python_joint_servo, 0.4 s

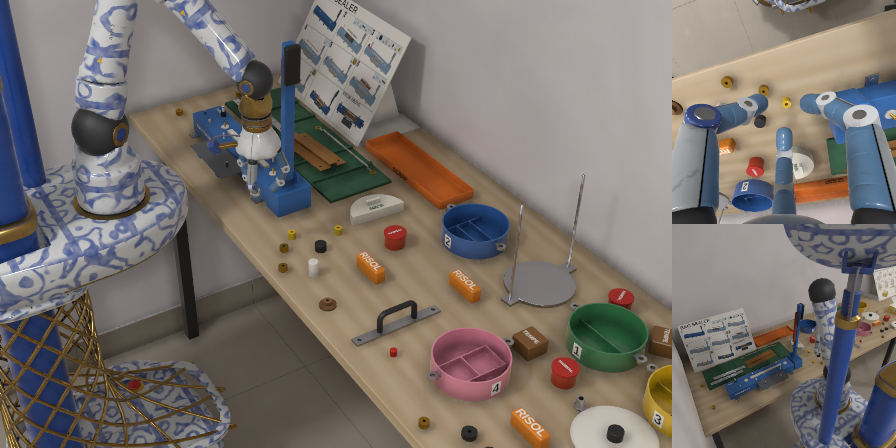R joints -31 16 -68 133 23 43 -98, 330 -160 147, 1 1 -100, 72 70 2, 36, tips 0 -26 147, 22 13 147, -22 13 147. Torso joints 531. Base. Camera -403 -1683 1245, 42 70 -58, 86 -52 0
arm.servo_j([-0.532, 0.279, -1.183, 2.320, 0.405, 0.752, -1.712])
arm.gripper.move(0.036)
arm.move_thumb(0.000, -0.026, 0.147)
arm.move_index(0.022, 0.013, 0.147)
arm.move_middle(-0.022, 0.013, 0.147)
torso.move(0.531)
base.move(0.000, 0.000, 0.000)

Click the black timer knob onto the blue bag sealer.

arm.servo_j([-0.171, 0.473, -0.997, 2.076, 0.529, 0.861, -1.958])
arm.move_thumb(0.000, -0.025, 0.147)
